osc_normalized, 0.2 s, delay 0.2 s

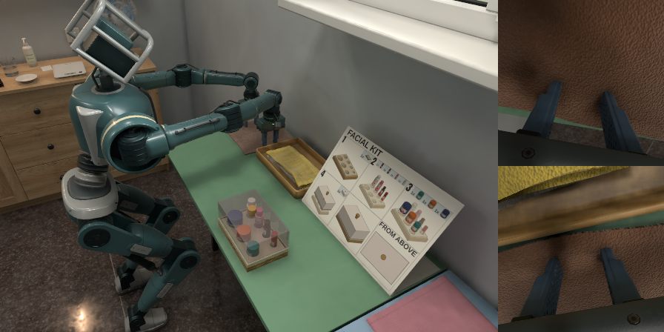R 613 -42 16, 0 2 -100, -100 -1 0, 41. L 617 148 16, 0 1 -100, -100 0 0, 41. Base. Camera -47 -1145 823, 37 72 -59, 89 -45 1

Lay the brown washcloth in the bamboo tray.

[0.001, 0.002, -0.006, -0.003, 0.006, 0.000, 0.36, 0.000, 0.000, -0.003, -0.001, -0.007, 0.000, 0.36, 0.000, 0.000, 0.000]
